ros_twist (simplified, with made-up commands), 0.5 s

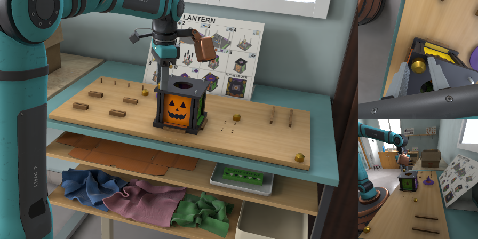R 657 -51 159, 0 0 -100, 81 58 0, 34. Camera -422 -457 607, 86 27 -44, 33 -94 7

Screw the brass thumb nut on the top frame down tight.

twist: {linear: {x: 0.000, y: 0.001, z: 0.000}, angular: {x: -0.01, y: 0.00, z: 2.04}}
gripper: {position: 0.034}
